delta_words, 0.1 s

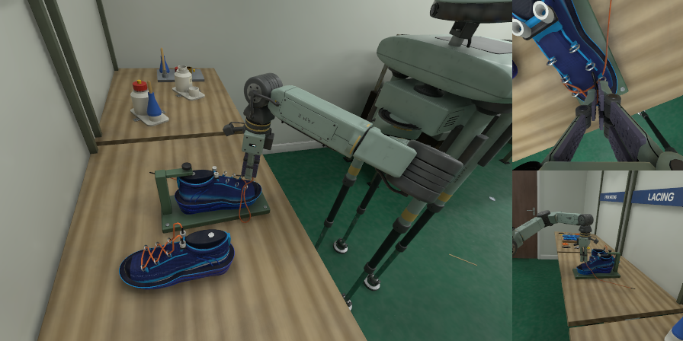R 26 462 546, -5 100 -3, 16 3 99, 2. Base. Camera 577, 6 64 77, 100 -10 0

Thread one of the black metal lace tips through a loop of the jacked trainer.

R left 2 up 1 tipnear 1 tipright 2 close 1 B500500500
